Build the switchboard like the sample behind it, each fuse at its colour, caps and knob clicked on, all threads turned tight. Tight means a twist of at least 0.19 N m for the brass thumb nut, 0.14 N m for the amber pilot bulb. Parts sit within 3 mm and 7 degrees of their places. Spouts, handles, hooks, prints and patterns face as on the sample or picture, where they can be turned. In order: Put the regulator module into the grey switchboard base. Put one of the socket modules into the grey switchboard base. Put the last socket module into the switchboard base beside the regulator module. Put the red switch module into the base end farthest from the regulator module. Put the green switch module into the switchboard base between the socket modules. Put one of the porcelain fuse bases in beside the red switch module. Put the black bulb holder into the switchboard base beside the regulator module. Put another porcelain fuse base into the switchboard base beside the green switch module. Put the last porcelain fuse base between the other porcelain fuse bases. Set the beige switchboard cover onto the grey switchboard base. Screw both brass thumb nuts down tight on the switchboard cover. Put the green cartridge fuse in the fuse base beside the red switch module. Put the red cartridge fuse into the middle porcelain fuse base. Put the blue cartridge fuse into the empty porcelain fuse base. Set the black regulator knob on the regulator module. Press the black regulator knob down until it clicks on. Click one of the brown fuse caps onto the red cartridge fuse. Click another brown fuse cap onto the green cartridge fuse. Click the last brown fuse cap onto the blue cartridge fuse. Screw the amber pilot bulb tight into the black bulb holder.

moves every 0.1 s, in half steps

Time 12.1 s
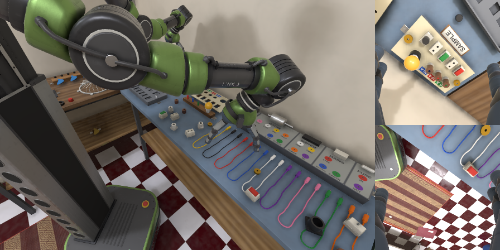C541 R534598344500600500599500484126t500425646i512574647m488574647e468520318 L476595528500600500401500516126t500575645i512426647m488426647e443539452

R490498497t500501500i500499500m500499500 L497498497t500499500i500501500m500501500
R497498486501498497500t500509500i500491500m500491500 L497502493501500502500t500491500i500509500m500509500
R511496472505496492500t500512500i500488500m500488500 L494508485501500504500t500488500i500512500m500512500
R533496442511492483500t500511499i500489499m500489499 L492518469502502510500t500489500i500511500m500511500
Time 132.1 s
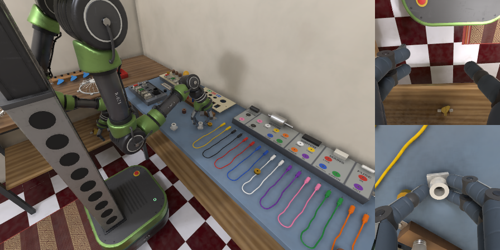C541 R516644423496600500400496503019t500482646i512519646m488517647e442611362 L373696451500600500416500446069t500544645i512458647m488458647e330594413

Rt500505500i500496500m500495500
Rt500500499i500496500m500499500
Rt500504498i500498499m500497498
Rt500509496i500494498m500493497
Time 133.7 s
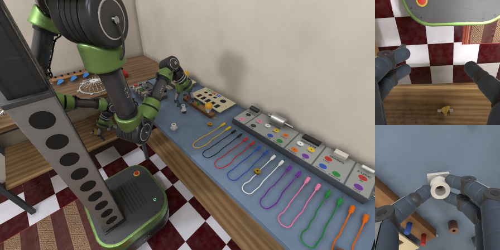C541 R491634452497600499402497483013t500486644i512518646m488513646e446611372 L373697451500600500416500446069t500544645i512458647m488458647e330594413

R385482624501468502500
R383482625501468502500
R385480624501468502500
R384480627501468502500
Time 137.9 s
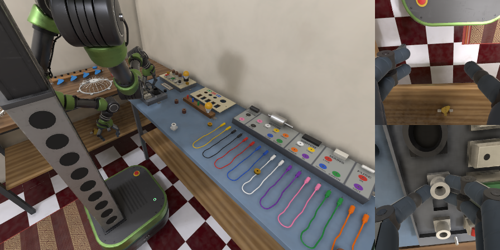C541 R435641516495600497424495436013t500485644i512517646m488513646e434592419 L372697451500600500416500446069t500544645i512458647m488458647e330594413

Rt500503499i500497499m500498499
Rt500499500i500501500m500501500
Rt500498500i500502500m500502500
Rt500497500i500503500m500503500
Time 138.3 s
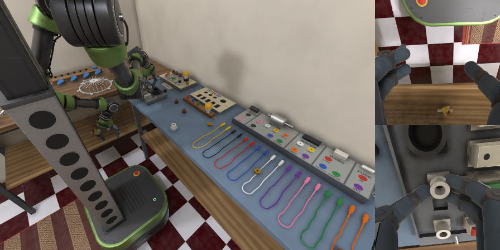C541 R435641516495600497424495436017t500483645i512520646m488515646e434592419 L372697451500600500416500446069t500544645i512458647m488458647e330594413

Rt500496500i500504500m500504500
Rt500488500i500512500m500516500
Rt500486500i500512500m500516500
Ri500508500m500512500
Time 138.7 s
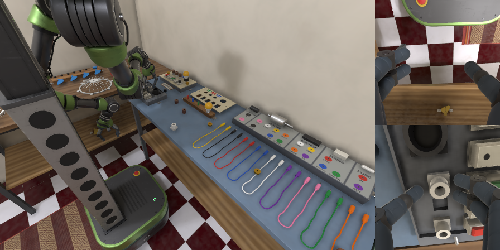C541 R435641516495600497424495436042t500471645i512530646m488529646e434592419 L372697451500600500416500446069t500544645i512458647m488458647e330594413

hold
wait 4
R500498496
R500484496t500499500
R502468493
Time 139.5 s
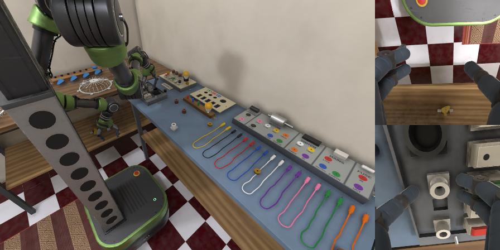C541 R435641516495600497424495436047t500467645i512532646m488532646e434592419 L372697451500600500416500446069t500544645i512458647m488458647e330594413

R507452480500504500500
R518446459500508500500
R535454424500514500500
R550466392499520498500
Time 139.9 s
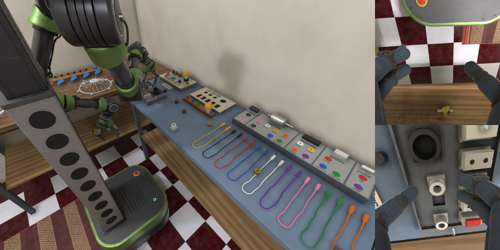C541 R437633511495600498422495438048t500467645i512532646m488532646e435594416 L372697451500600500416500446069t500544645i512458647m488458647e330594413

R561482369499524498500
R564492357499528498500
R567500352499532498500
R567504352499534498500
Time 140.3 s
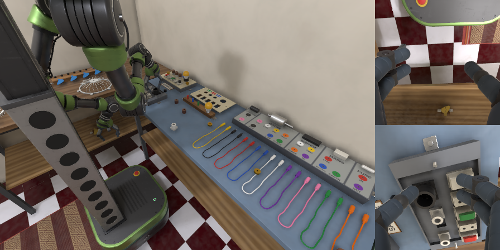C541 R447631491496600499414496450048t500467645i512532646m488532646e439603400 L373697451500600500416500446069t500544645i512458647m488458647e330594413

R568504351497536499500
R568504351497536499500
R568504351497536499500
R567504352499536498500
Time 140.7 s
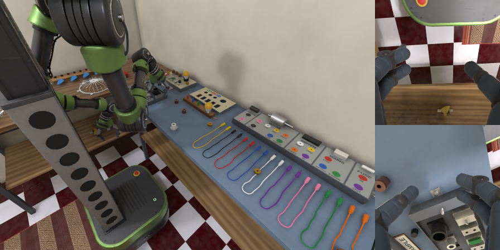C541 R458631468496600500406496467048t500467645i512532646m488532646e442609382 L373697451500600500416500446069t500544645i512458647m488458647e330594413

R568506351499536498500
R568506351497534497500
R567506353497534497500
R565506354497532497500
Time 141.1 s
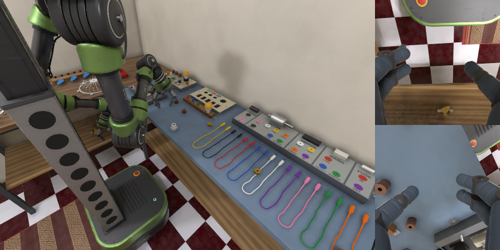C541 R469632445496600500401496485048t500467645i512532646m488532646e442611364 L373696451500600500416500446069t500544645i512458647m488458647e330594413

R564510357497528499500
R560514367499524498500
R547520394499518498500
R532524423499514498500
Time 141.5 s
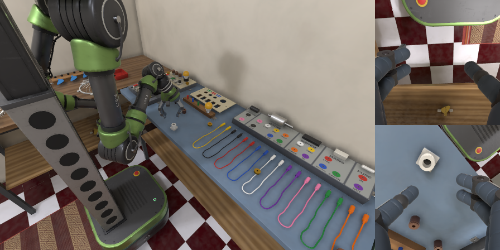C541 R478633425497600500400497500048t500467645i512532646m488532646e437610347 L373696451500600500416500446069t500544645i512458647m488458647e330594413

R517520457
hold
hold
hold
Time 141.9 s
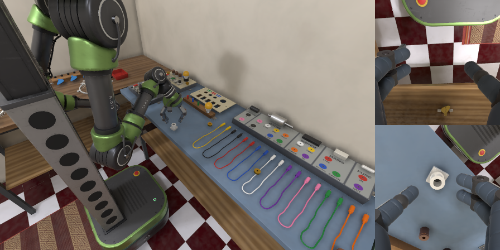C541 R481635419497600500400497503048t500467645i512532646m488532646e435609343 L373696451500600500416500446069t500544645i512458647m488458647e330594413

hold
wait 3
R498504501
hold
hold
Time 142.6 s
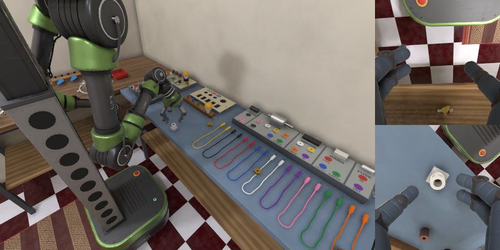C541 R481636420497600500400497503048t500467645i512532646m488532646e435609343 L373696451500600500416500446069t500544645i512458647m488458647e330594413

hold
R499518503500502500500t500503500i500496500m500496500
R500534504t500504500i500495500m500495500
R500548504
R499550503t500504500i500495500m500495500
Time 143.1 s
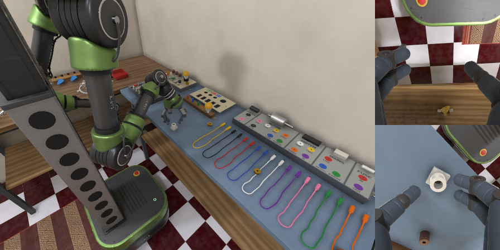C541 R481640420497600500400497504041t500470645i512528646m488528646e435609342 L373696451500600500416500446069t500544645i512458647m488458647e330594413

R498538501t500504500i500496500m500496500
R498522501502502499500i500496500m500496500
R497510499t500504500i500496500m500496500
Ri500496500m500496500
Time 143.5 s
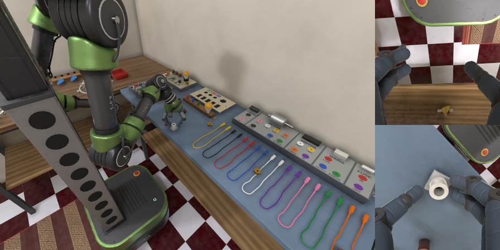C541 R481644421497600500400497504032t500474645i512523646m488523646e434609341 L373696451500600500416500446069t500544645i512458647m488458647e330594413

R497502499500500500500t500504500i500496500m500496500
R497502499t500504500i500496500m500496500
Ri500496500m500496500
Rt500504500i500496500m500496500
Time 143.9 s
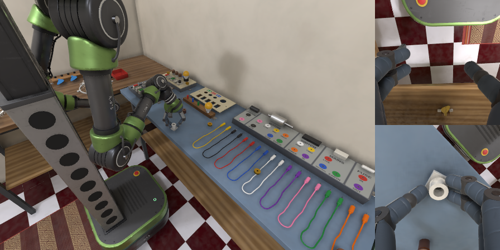C541 R481644421497600500400497505022t500479645i512518646m488518646e434609341 L373696451500600500416500446069t500544645i512458647m488458647e330594413

Ri500496500m500496500
Rt500503500i500496500m500496500
Rt500503500i500496500m500496500
Rt500499500i500501500m500495500
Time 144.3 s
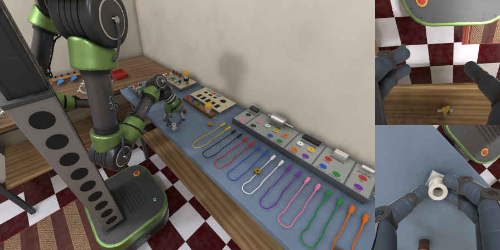C541 R481644421497600500400497504016t500481645i512515647m488514647e434609341 L373696451500600500416500446069t500544645i512458647m488458647e330594413

R497500499t500502499i500498499m500498499
R496488501500498500500t500507498i500494498m500496498
R493472509500496500500t500510496i500492497m500495497
R479460534500488500500t500509497m500495498
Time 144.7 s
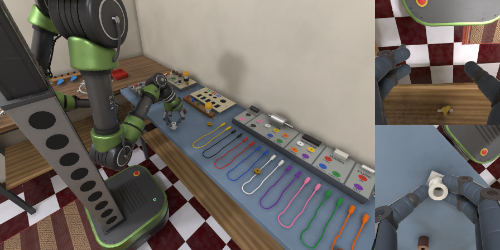C541 R481642421497600500400497503014t500483644i512514646m488513646e435609342 L373696451500600500416500446069t500544645i512458647m488458647e330594413

R465454563500480500500m500495498
R449456595500470500500i500492497m500494498
R437458619500462500500
R429464633500454500500t500508497
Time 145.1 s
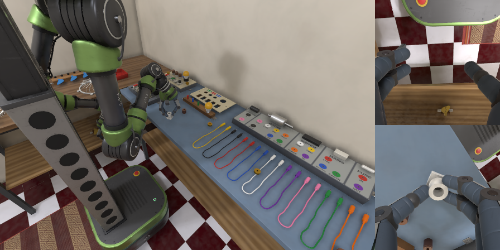C541 R474635436498600499401497487013t500483644i512514646m488513646e440611352 L373696451500600500416500446069t500544645i512458647m488458647e330594413

R423466639500450500500t500509497i500491497m500493498
R423468639501446502500t500511496i500490496m500492497
R422468642501444502500t500512496i500489496
R424468641501442502500m500492497
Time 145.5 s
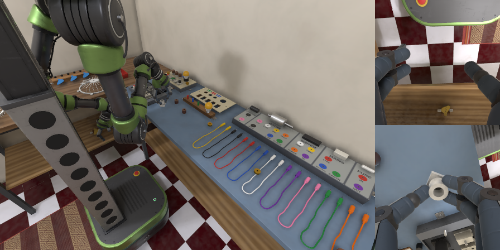C541 R462630458498600498409497460013t500484644i512514646m488513646e442611370 L373697451500600500416500446069t500544645i512458647m488458647e330594413

R424468641503440501500t500511496
R424468641503440501500
R424468641503438501500
R424468641503440501500
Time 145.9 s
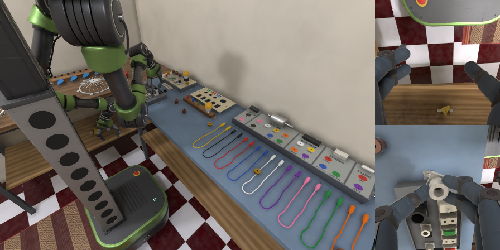C541 R450625481498600497426497432013t500484644i512514646m488513646e441607389 L373697451500600500416500446069t500544645i512458647m488458647e330594413

R426468641503440501500
R426468641503444501500
R426470641503446501500
R426474641503450501500
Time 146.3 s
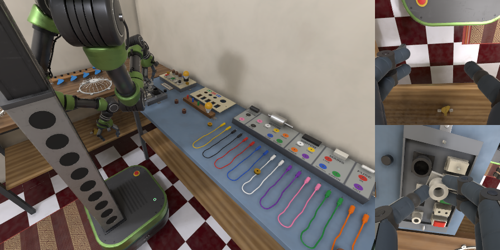C541 R439620503499600497450497413013t500484644i512514646m488513646e437600407 L373697451500600500416500446069t500544645i512458647m488458647e330594413

R428484635501452502500
R438504616501460502500
R450528592503468501500
R469562557503480501500
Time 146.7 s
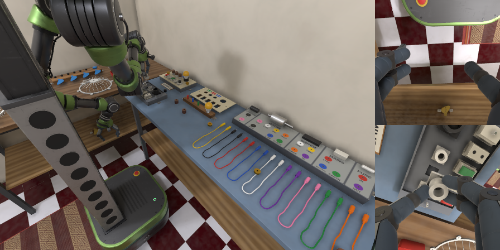C541 R429620522500600496470496405013t500484644i512514646m488513646e434589422 L372697451500600500416500446069t500544645i512458647m488458647e330594413

R486584529
R497586508
R502572499
R501548497
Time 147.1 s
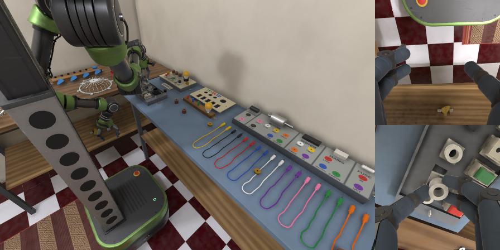C541 R428633524499600496473496404013t500484644i512514646m488513646e433588423 L372697451500600500416500446069t500544645i512458647m488458647e330594413

R500528496
R500516496
hold
hold
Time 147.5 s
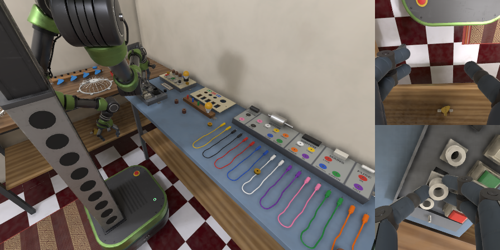C541 R428635524499600497473497404013t500484644i512514646m488513646e434589422 L372697451500600500416500446069t500544645i512458647m488458647e330594413

hold
R499502496
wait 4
R500498496
hold
hold
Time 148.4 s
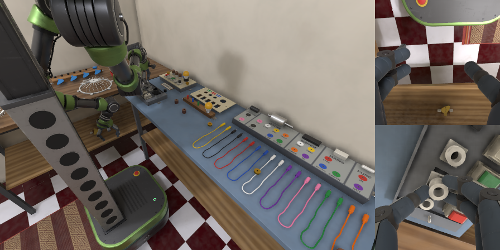C541 R428635524499600497473497404013t500484644i512514646m488513646e434589422 L372697451500600500416500446069t500544645i512458647m488458647e330594413

R500500496
R500500496
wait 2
R499502496497506499500
R498504494497512497500
R498510494495516498500
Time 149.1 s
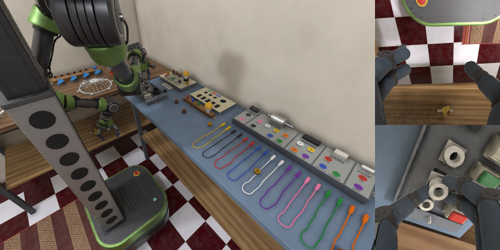C541 R428636524499600496471496405013t500484644i512514646m488513646e433589423 L372697451500600500416500446069t500544645i512458647m488458647e330594413

R498516494495516498500
R499520496
R499524496
R499524496
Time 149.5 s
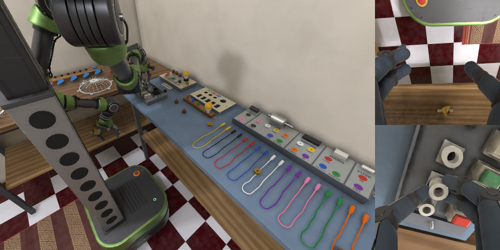C541 R428638524500600494464494407013t500484644i512514646m488513646e433588424 L372697451500600500416500446069t500544645i512458647m488458647e330594413

R499522496
R499516496
hold
R500504496
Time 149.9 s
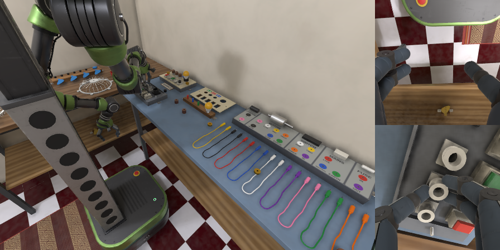C541 R428641524500600493464494407013t500484644i512514646m488513646e433588424 L372697451500600500416500446069t500544645i512458647m488458647e330594413

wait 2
Rt500505498i500494498m500496498
Rt500501500i500499500m500499500
Rt500499500i500502500m500501500
Rt500498500i500503500m500503500
Rt500496500i500504500m500504500
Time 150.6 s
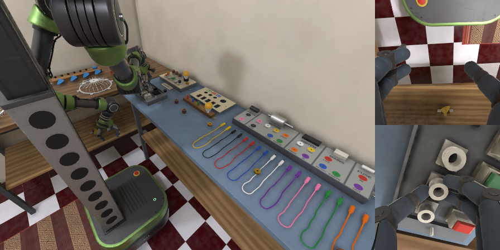C541 R428641523500600494464494407017t500481645i512516646m488514646e433588424 L372697451500600500416500446069t500544645i512458647m488458647e330594413

Rt500491500i500510500m500511500
Rt500483501i500517500m500520500
Rt500477501i500523500m500524500
Rt500483500i500518500m500519500
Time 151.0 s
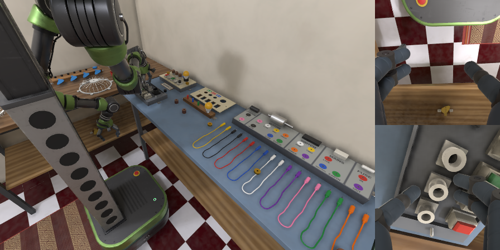C541 R428641523500600494464494407049t500465646i512532647m488531646e433588424 L373697451500600500416500446069t500544645i512458647m488458647e330594413

Rt500491500m500513500
Rm500513501
Rm500513501
Rm500514500
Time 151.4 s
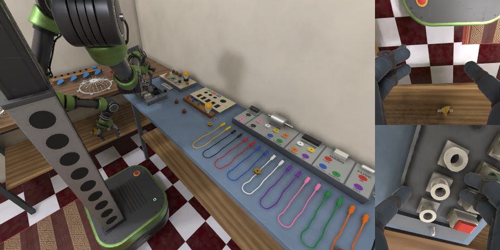C541 R428641524500600494464494407066t500456646i512542647m488536646e433588424 L373697451500600500416500446069t500544645i512458647m488458647e330594413

Rm500514500
Rm500515500
Rm500515500
R495496491m500516500
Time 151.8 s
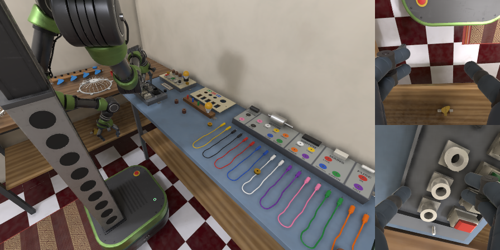C541 R428641524500600493464494407067t500456646i512542647m488539646e433587424 L373697451500600500416500446069t500544645i512458647m488458647e330594413

R495480491m500517500
R500456489502508499500 L506494500501502497500
R509436486504522499500m500515499 L516480502500504494500
R535428475506544498500m500510499 L533452507501508485500
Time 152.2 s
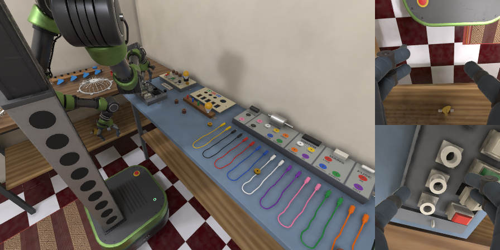C541 R428635523500600494461494408074t500456646i512542647m488553647e433588424 L373696451501600500416501447069t500544645i512458647m488458647e329594413

R570436464509572496500m500495500 L554422511499512475500
R600454453514594497500m500489501 L570396514498518468500
R614472445523608498500m500489501 L581378516499522464500
R613486443534612500500m500493500 L583368515500526461500
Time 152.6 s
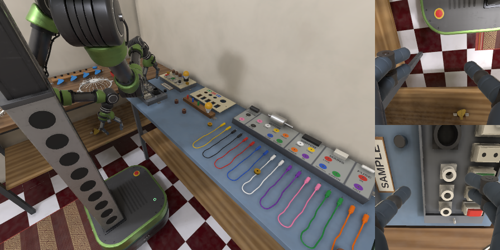C541 R441627518499600501426500433071t500456646i512542647m488546647e435591420 L383682454515599499412513453069t500544645i512458647m488458647e327591411

R605496444549612500500 L583362515502528461500
R597500447561608502500 L583362515506532459500
R591502447569604505500 L584364517507534458500
R586502451573600512500 L586370518511536457500
